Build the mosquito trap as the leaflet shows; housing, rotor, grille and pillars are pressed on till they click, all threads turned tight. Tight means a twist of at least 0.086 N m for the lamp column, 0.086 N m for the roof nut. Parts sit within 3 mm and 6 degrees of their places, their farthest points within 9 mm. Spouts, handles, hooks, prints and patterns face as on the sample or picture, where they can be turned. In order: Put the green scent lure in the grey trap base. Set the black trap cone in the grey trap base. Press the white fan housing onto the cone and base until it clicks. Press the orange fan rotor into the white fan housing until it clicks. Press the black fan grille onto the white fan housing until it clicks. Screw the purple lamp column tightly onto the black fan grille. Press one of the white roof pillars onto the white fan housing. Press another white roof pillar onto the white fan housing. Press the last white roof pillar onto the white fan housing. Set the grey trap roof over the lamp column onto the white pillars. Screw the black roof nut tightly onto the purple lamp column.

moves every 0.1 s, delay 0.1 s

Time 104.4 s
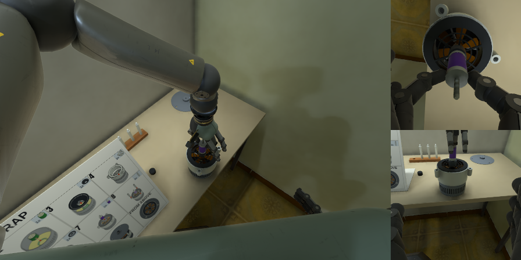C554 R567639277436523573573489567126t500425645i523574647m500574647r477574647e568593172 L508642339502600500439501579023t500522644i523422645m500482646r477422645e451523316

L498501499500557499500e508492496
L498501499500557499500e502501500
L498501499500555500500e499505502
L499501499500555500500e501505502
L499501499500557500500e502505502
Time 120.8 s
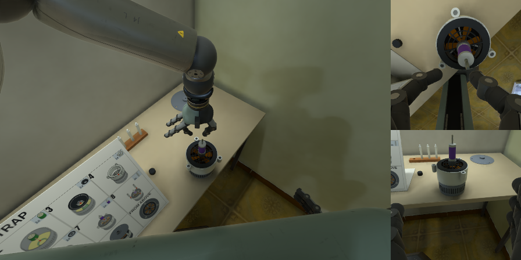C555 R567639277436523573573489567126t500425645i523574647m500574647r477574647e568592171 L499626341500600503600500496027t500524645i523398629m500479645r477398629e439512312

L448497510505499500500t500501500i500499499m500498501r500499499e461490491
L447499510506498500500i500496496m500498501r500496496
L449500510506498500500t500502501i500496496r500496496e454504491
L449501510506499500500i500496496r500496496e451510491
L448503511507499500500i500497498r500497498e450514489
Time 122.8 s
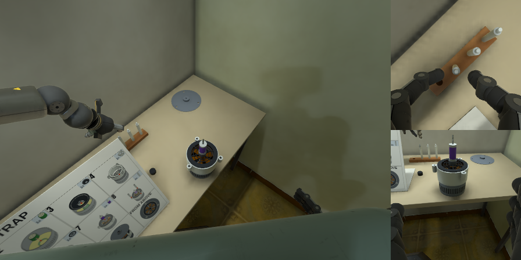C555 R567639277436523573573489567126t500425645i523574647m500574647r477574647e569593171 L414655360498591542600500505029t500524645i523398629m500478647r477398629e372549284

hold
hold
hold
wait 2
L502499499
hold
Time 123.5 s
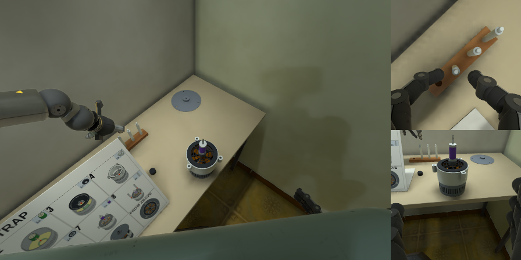C554 R567639277436523573573489567126t500425645i523574647m500574647r477574647e569593172 L414655360498591542600500506029t500524645i523398629m500478647r477398629e372549284

hold
hold
L501506500
L501514500
L501519500500501500500
L501520499
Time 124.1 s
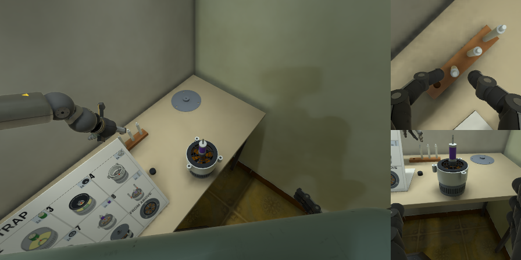C554 R567639277436523573573489567126t500425645i523574647m500574647r477574647e569593172 L414660361498591542600500505029t500524645i523398629m500478647r477398629e373552286

L500518499
L500514499t500497500m500502500
L501513499t500494500m500505500
L501511499
L500507499t500494500m500505500
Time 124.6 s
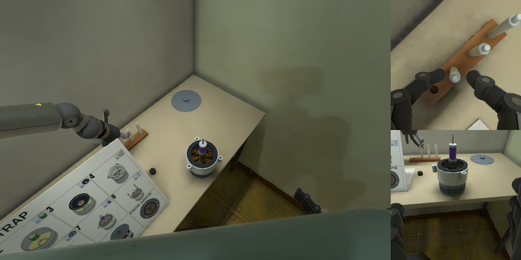C554 R567639277436523573573489567126t500425645i523574647m500574647r477574647e569592172 L414669361498591542600500505021t500520645i523398629m500481647r477398629e374557288

Lt500494500m500505500
Lt500494500m500505500
Lt500494500m500505500
Lt500494500m500505500
L501498499t500496498i500501501m500506497r500501501
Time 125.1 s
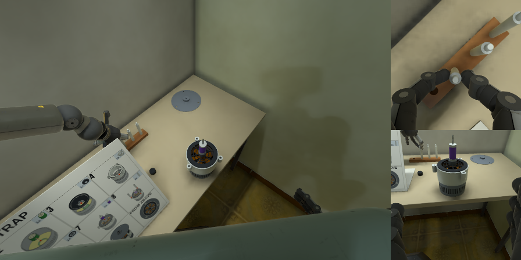C554 R567639277436523573573489567126t500425645i523574647m500574647r477574647e569592172 L414670361498591542600500505011t500514646i523398629m500485648r477398629e375557288

L501493499t500493496i500505504m500513494r500505504
L501488499t500490494i500506505m500518491r500506505
L500484499t500490495i500506505m500516493r500506505
L500482499t500489496i500506505m500516493r500506505
L501482499t500490496i500506505r500506505
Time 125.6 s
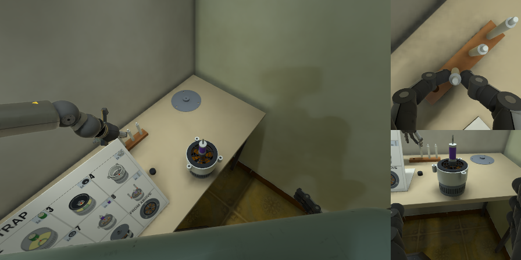C555 R567639277436523573573489567126t500425645i523574647m500574647r477574647e569593172 L414664361498591542600500505009t500513644i523404635m500487646r477404635e373554286

L500485499i500507505r500507505
L500491499i500507504r500507504
Li500506504r500506504
Li500507504r500507504
Li500507504r500507504
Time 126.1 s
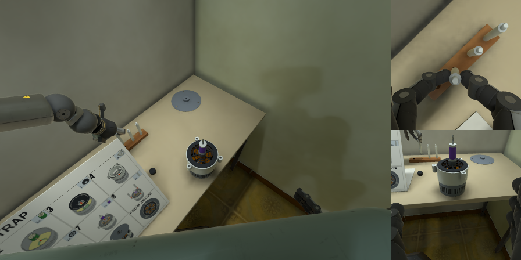C555 R567639277436523573573489567126t500425645i523574647m500574647r477574647e569593172 L414660361498591542600500505009t500513645i523413641m500487646r477413641e372552285

L501498499i500505502r500504502
L501491499i500503502r500503502
L501481499501501501500i500503501r500503501e498489498
L503468499500503501500e497482494
L506457499500505500500e495479491
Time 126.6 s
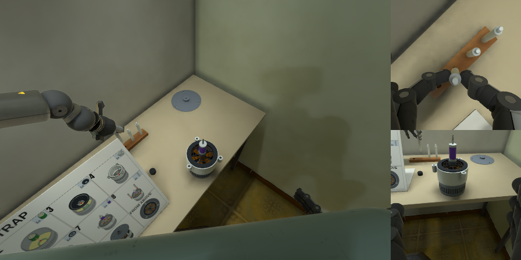C555 R567638277436523573573489567126t500425645i523574647m500574647r477574647e569592171 L415649361499591542600500502009t500513645i523421644m500487646r477421644e372548284

L513454499500505500500i500502501r500502501e498477494
L522455498500506500500
L533462498499507500500
L542469498499508500500
L548478497500508500500
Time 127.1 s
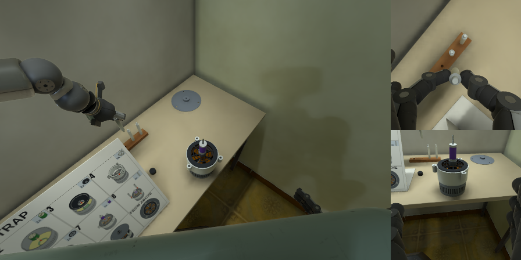C554 R567639277436523573573489567126t500425645i523574647m500574647r477574647e569593172 L431629360505591542599500489009t500513645i523422645m500487646r477422645e374537286

L552485497500509500500
L554490497500509500500e527489527
L554494496500509500500e530490527
L553498496500509500500e530496526
L554501496500509499500e533499526
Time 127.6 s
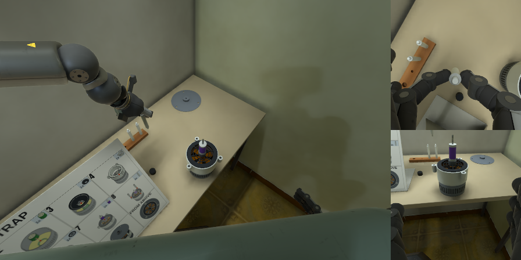C555 R567639277436523573573489567126t500425645i523574647m500574647r477574647e569593172 L457626359510591541596501474009t500513645i523422645m500487646r477422645e389533300

L554504496500508499500
L553506496500508500500
L552509496500508500500
L550511496500507499500
L547514496500506499500
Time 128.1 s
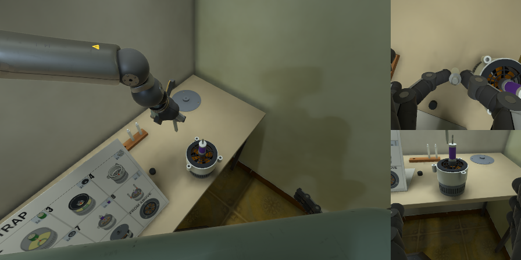C555 R567639277436523573573489567126t500425645i523574647m500574647r477574647e568592171 L486630358517591538592500460009t500513645i523422645m500487646r477422645e409535313

L542515496501505500500
L532513496501503500500
L521508497500502499500
L509503498
hold
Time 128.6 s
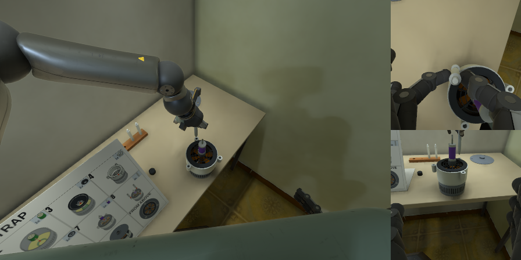C555 R567639277436523573573489567126t500425645i523574647m500574647r477574647e568592171 L502636357519591537589500455009t500513645i523422645m500487646r477422645e422540318

hold
hold
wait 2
L498500499
hold
hold
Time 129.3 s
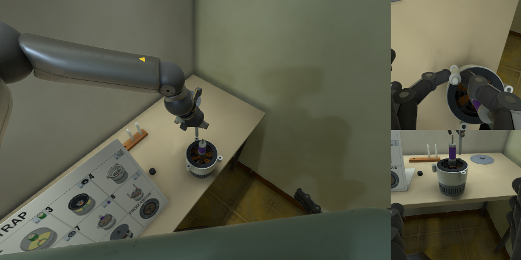C555 R567639277436523573573489567126t500425645i523574647m500574647r477574647e568592171 L501636357519591537589500455009t500513645i523422645m500487646r477422645e421540318

hold
L501504499500500502500
L502508499501500504500
L502509499
L501509499
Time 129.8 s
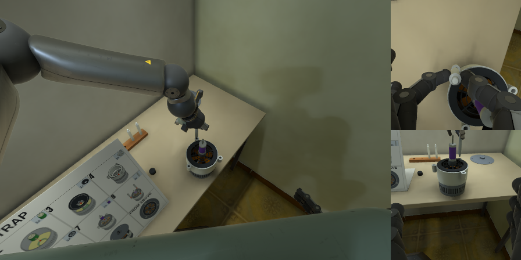C555 R567639277436523573573489567126t500425645i523574647m500574647r477574647e568592171 L502639357516591538589503455009t500513645i523422645m500487646r477422645e425541319

L499507499
L499505499
L499505499
L499505498
L499503499
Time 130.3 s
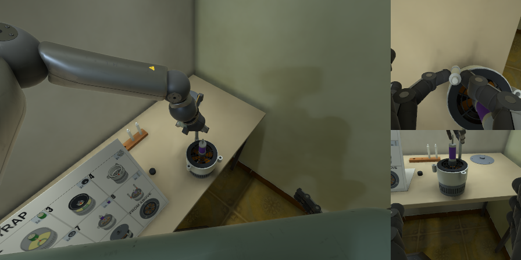C555 R567639277436523573573489567126t500425645i523574647m500574647r477574647e568592171 L502643357516591538589503455009t500513645i523422645m500487646r477422645e426544319

hold
hold
L499505498t500487494i500498499m500521490r500499499
L499509499t500478488i500496498m500534480r500496498
L499513499t500471482i500497499m500543469r500497499e506505502
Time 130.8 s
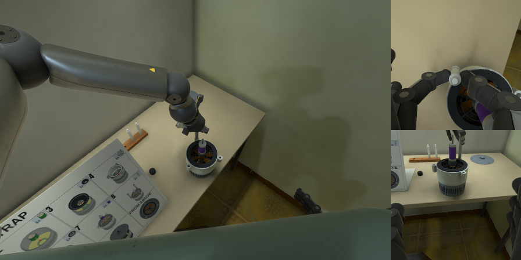C554 R567639277436523573573489567126t500425645i523574647m500574647r477574647e568593172 L502644358517591539589503455007t500512643i523420644m500487645r477420644e426545320

L499516498t500471483i500500499m500544469r500499500e504506501
L500515498i500502501r500502501
Lm500544470r500501500
L500514498r500501500
Li500501500r500501500
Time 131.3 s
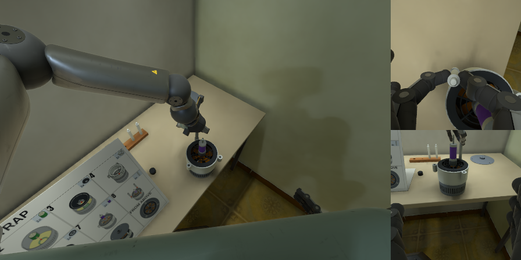C554 R567639278436523573573489567126t500425645i523574647m500574647r477574647e569593173 L503645359516590540589504455006t500511643i523421645m500487645r477421645e427544321

hold
L499513497
L499512497
L498508497
L497502497
L497497498
L498494499
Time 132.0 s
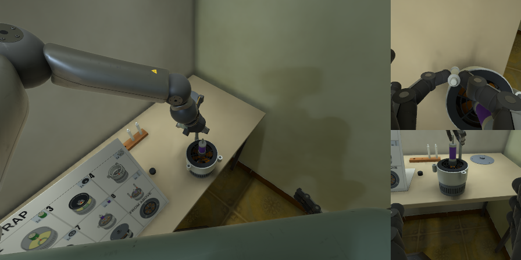C554 R567639277436523573573489567126t500425645i523574647m500574647r477574647e568593172 L502644357516591539589503455006t500511643i523422645m500487645r477422645e426543320

L498494499
L499494499
hold
Lt500471482m500543470r500501500
hold
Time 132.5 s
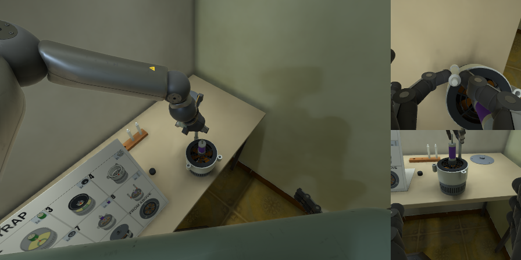C555 R567639277436523573573489567126t500425645i523574647m500574647r477574647e568592171 L502643357516591538589503455007t500512644i523422645m500488645r477422645e426542319

hold
L499500501
L499501503
L499501504
L499501504t500477488m500534480
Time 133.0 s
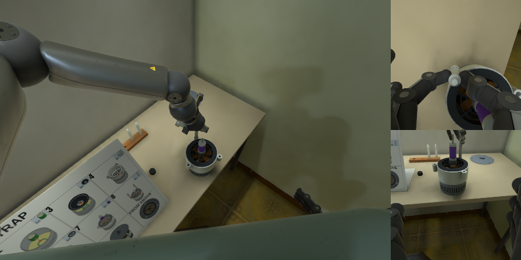C555 R567639277436523573573489567126t500425645i523574647m500574647r477574647e568592171 L502643359516591538589503455007t500512644i523422645m500488645r477423645e426543319

L499501501t500492497m500513495
Lt500501500m500501500
Lm500499500
Lt500501500
L500500499m500500499
L500498499t500503500i500497499m500498500r500497499
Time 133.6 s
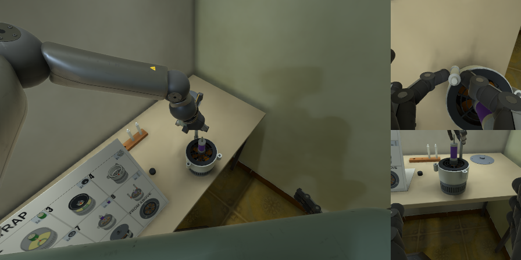C555 R567639277436523573573489567126t500425645i523574647m500574647r477574647e568592171 L502644359516591538589503455012t500514644i523422645m500485646r477423645e426543319

L499491499t500507500i500490495m500495500r500490495
L499483499t500504500i500488493m500498500r500488494
L499477499t500505500i500487492m500496500r500486492
L497474499500499500500t500505500i500488493m500496500r500486491
L490478500499498500500i500491494r500488492
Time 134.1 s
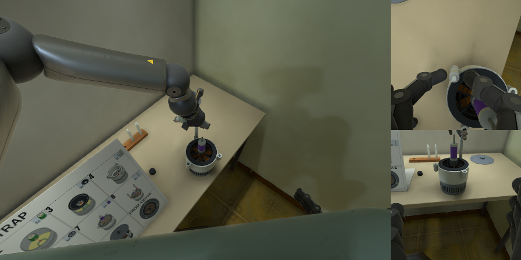C555 R567639277436523573573489567126t500425645i523574647m500574647r477574647e568592171 L502636359516591538589503455021t500519644i523409638m500481646r477410638e425538318

L481484502499497500500i500492494r500491493
L468491504499496501500i500495496
L456494506499494501500i500496497r500498498
L449499506498492500500i500496496r500496496
L447502506497491500500i500497497r500496496
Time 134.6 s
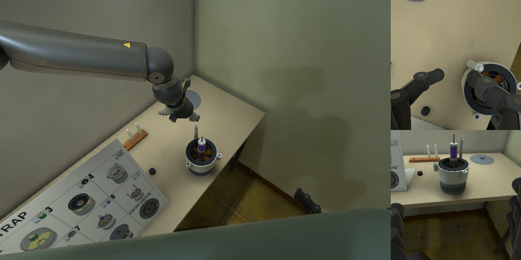C555 R567639277436523573573489567126t500425645i523574647m500574647r477574647e568592171 L483630362512592537593502464028t500523644i523400632m500478646r477401633e411535313

L448505506497490500500
L449507507498489501500i500497498r500496496
L449510507498489501500r500496496e476502487
L450513507497489500500i500497497r500496496
L450515506497489500500
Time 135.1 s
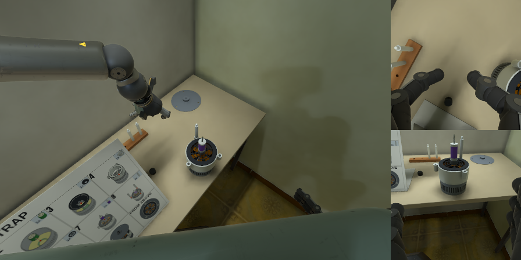C555 R567639277436523573573489567126t500425645i523574647m500574647r477574647e569592171 L458634366505594535598502481028t500523644i523399631m500478646r477402633e395537306

L452518506498490500500
L453522506498490500500
L455525506498491500500r500496496
L461526505498493500500
L466526504499494500500
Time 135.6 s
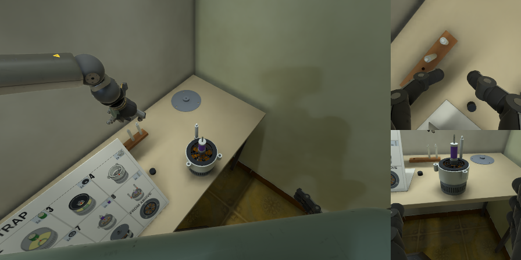C555 R567639277436523573573489567126t500425645i523574647m500574647r477574647e569592171 L432646369500595530600500499028t500523644i523397629m500478646r477402633e386544300

L475521502500495500500
L484514501500497500500r500496496
L493506500r500494494
L498501499
hold
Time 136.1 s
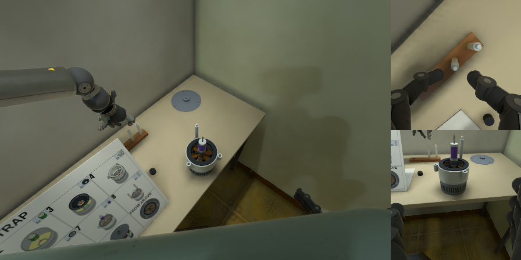C555 R567639277436523573573489567126t500425645i523574647m500574647r477574647e569592171 L422655371499596529600500505028t500523644i523397629m500478646r477402633e384548299

Lr500496496
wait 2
L501499499
L502499499
Lr500496496
hold
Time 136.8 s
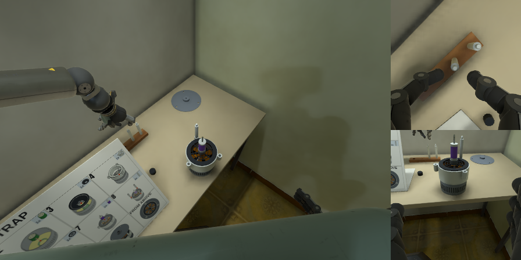C555 R567639277436523573573489567126t500425645i523574647m500574647r477574647e569592171 L422655370498596529600500505028t500523644i523397629m500478646r477402633e385548299

hold
L500506500
L500513500r500496496
L500519500
L500519501
L499518499
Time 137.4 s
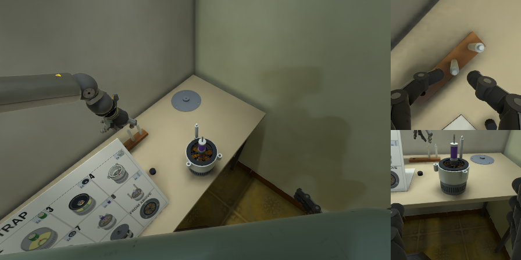C555 R567639277436523573573489567126t500425645i523574647m500574647r477574647e569592171 L422663371498596529600500505028t500523644i523397629m500478646r477402633e386553300

L500515499m500501500
L500514498t500496500m500504500
L500511499
L500507499m500504500
Lt500497500m500504500
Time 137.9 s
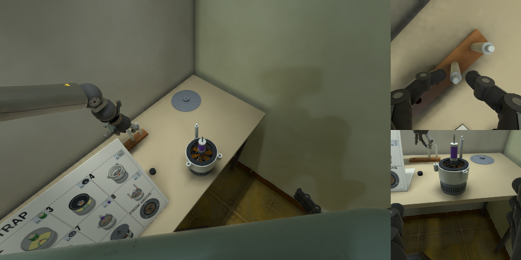C555 R567639277436523573573489567126t500425645i523574647m500574647r477574647e569592171 L422670371498596529600500505021t500520644i523397629m500481646r477402633e388557301

Lt500497501m500504501
Lt500497501m500504501
Lt500496500m500505500
L500498499t500495500m500506499
L500493499t500495500m500506499
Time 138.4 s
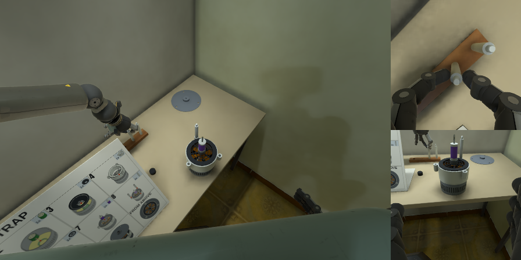C555 R567639277436523573573489567126t500425645i523574647m500574647r477574647e569592171 L422669371498596529600500505012t500516645i523397629m500487647r477402633e387557301

L501488499t500498499m500504498
L501484499t500495498i500504503m500510496r500497498
L501482499t500491496i500506505m500516493r500501501e499486500
L500483499t500490496i500506505m500516493r500504503e499487500
L500485499t500489496i500506505m500516493r500507506e499492500
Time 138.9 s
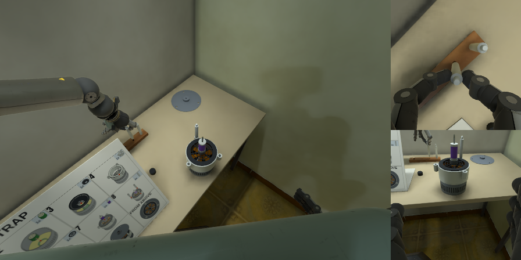C555 R567639277436523573573489567126t500425645i523574647m500574647r477574647e569593171 L422662371498596529600500505009t500515645i523402633m500488646r477402634e386552300

L500491500i500506505r500507505
L501496499i500507505m500516493r500506504
Li500507504
L500499499i500507504
Li500507504
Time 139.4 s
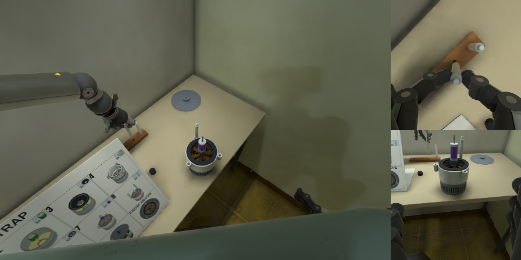C555 R567638277436523573573489567126t500425645i523574647m500574647r477574647e569592171 L422659371498596529600500505009t500515645i523412640m500488646r477415642e386550300

Li500507504
L503495499500501500500i500507504
L506489497i500506503r500496497
L512479495500503500500
L518469493500505500500
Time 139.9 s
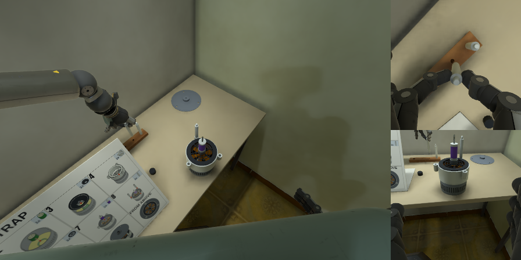C555 R567638277436523573573489567126t500425645i523574647m500574647r477574647e569592171 L425655370499596529600500503009t500515645i523421644m500488646r477416643e386548299

L523461492500506500500
L527458490500507500500
L530458489500508500500
L532459489499510500500
L533461488499511500500
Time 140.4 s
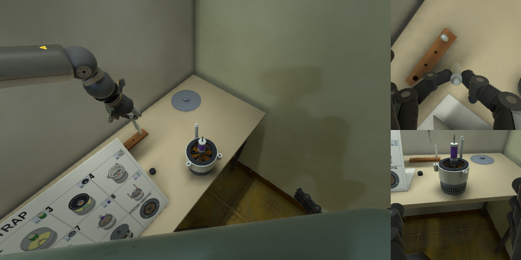C555 R567638277436523573573489567126t500425645i523574647m500574647r477574647e569592171 L442631365504596529599500486009t500515645i523421645m500488646r477416643e387536299

L536462487500511500500
L538465486500511500500
L540467486500512500500e517478506
L541471485500512500500e520479507
L543473485499512500500e521482508
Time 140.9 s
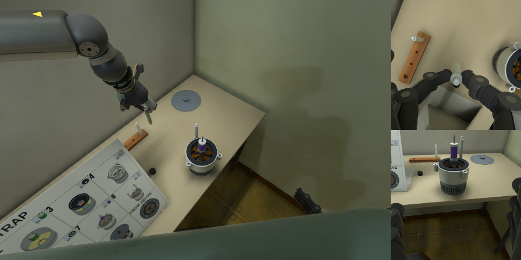C555 R567639277436523573573489567126t500425645i523574647m500574647r477574647e569592171 L461615358509595528594500467009t500515645i523421645m500488646r477416643e394525301

L544477484499513500500e523485509
L546480484500513500500e525486509
L547484483500513499500e526488509
L547486483500512499500e529490510
L548490482500512500500
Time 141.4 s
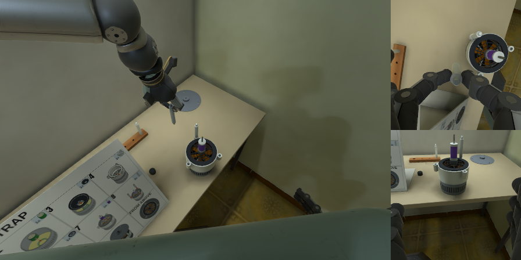C555 R567639277436523573573489567126t500425645i523574647m500574647r477574647e569593172 L489604349516596524583500444009t500515645i523421645m500488646r477416643e409517307

L548495482500512500500
L549500482500512499500
L548505483500512499500
L545513484500511499500
L541521484500510500500
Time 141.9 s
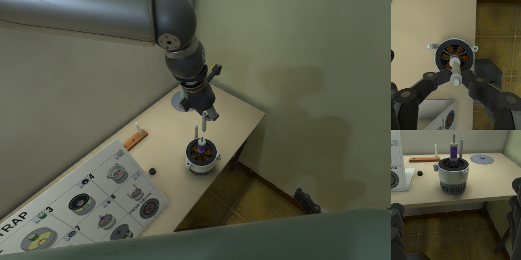C555 R567639277436523573573489567126t500425645i523574647m500574647r477574647e568593172 L513607341521596520570500428009t500515645i523421645m500488646r477416643e428518313

L534530486500509500500
L525539489500509499500
L516544492500508499500
L507544496501507499500
L502538498501505499500
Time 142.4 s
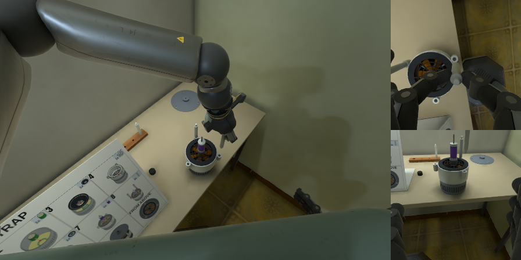C555 R567639277436523573573489567126t500425645i523574647m500574647r477574647e568593171 L525628336524596517557500418009t500515645i523421645m500488646r477416643e441530319

L500528498500503500500
L499515498500502500500
L499505498
hold
hold
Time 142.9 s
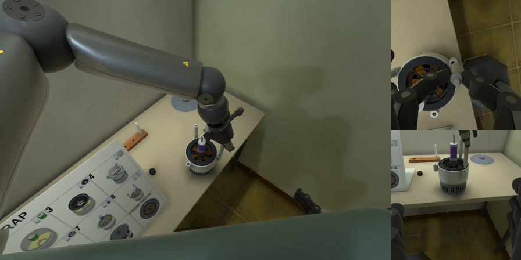C555 R567639277436523573573489567126t500425645i523574647m500574647r477574647e568593171 L526636336524596516554500416009t500515645i523421645m500488646r477416643e442536320

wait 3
L498499499
hold
L498499499
hold
hold
L499505500501500500500
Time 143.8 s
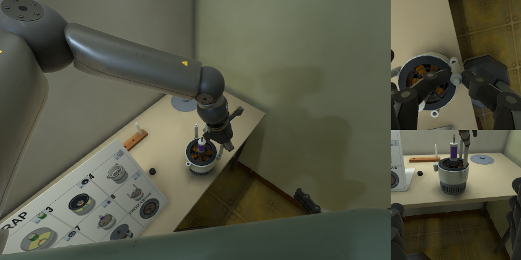C555 R567639277436523573573489567126t500425645i523574647m500574647r477574647e568593171 L526636336524596516554500416009t500515645i523421645m500488646r477416643e441536320

L499510501502500501500
L499511500
L499508499
L498506498
L498505498
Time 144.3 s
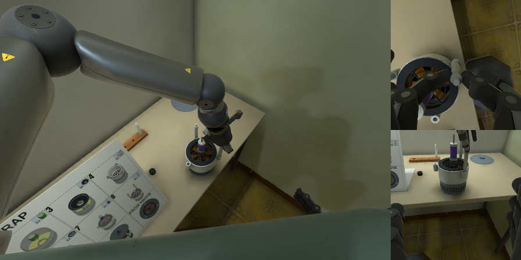C555 R567639277436523573573489567126t500425645i523574647m500574647r477574647e568593171 L525641337523596517554502416009t500515645i523421645m500488646r477416643e443538320

L499505498
L499505499
hold
hold
hold
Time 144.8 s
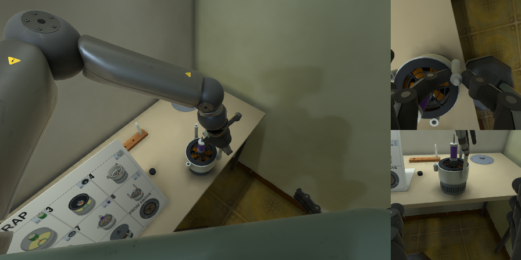C554 R567639277436523573573489567126t500425645i523574647m500574647r477574647e568593172 L525643337523596517554502416009t500515645i523421645m500488646r477416643e443540321

L499505499t500486494m500520491r500494496
L499510500t500477488i500497499m500533481r500493495
L498513500t500470482i500498499m500543470r500494496
L497515500i500500499m500543469
L496515500i500502501m500544468r500496497
Li500502501
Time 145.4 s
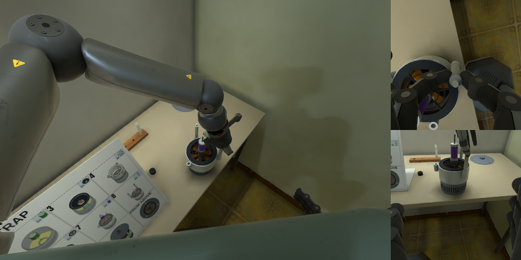C554 R567639278436523573573489567126t500425645i523574647m500574647r477574647e568593173 L526645338524595518554502416006t500512643i523420644m500489645r477414642e444541322

L496514500m500543469r500497498
hold
hold
hold
L495508499
L495502499
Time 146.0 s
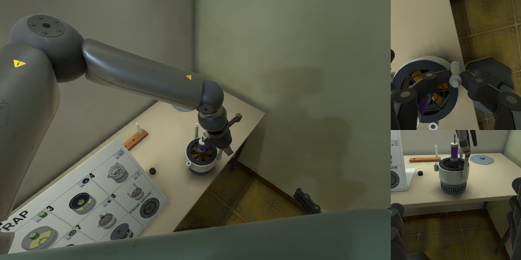C554 R567639278436523573573489567126t500425645i523574647m500574647r477574647e568593173 L526645338524595518554502416006t500513643i523421645m500489645r477415642e444541322

L497497500
L498494499
L498494499
L499495498
hold
